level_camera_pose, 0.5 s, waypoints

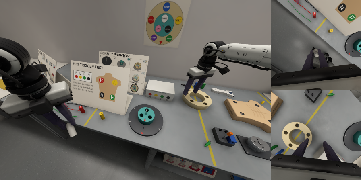R 347 386 422, -1 100 0, -97 -1 -26, 66. L -260 327 176, 0 100 0, 85 0 53, 20. Base. Head 0 41. Camera 514, 0 66 75, 100 0 0
R587597355499600500403499474066 L435582294500600500585500553020 B500500500 E500500

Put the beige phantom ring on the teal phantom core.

R597607360500600500407500463066 L435582294500600500585500553009 E499500
